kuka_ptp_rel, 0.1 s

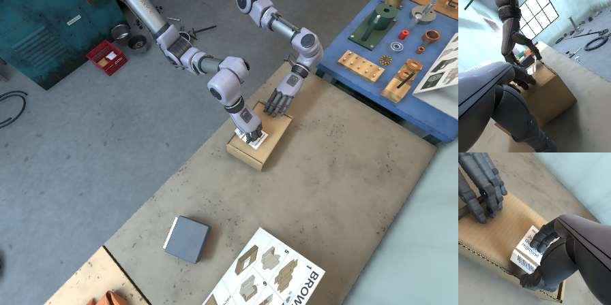R joints 32 -7 85 -2 -87 -8, 616 -210 94, -12 -2 -99, 98 16 -12, 50, tips 15 14 125, 23 79 125, 5 79 125, -14 80 122, -35 80 110. L joints 47 -12 47 51 -81 -81, 620 -43 62, 4 -40 -91, -6 91 -41, 96, tips 15 12 123, 26 -106 124, 5 -107 125, -16 -106 122, -40 -102 103. Torso joints 445. Base. Camera 843 -496 802, -28 22 -93, 72 69 -5

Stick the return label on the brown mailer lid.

R: PTP_REL {A1 0.06, A2 0.07, A3 0.04, A4 0.08, A5 -0.10, A6 0.00}
R: GRIP(50.2)
L: GRIP(89.4)
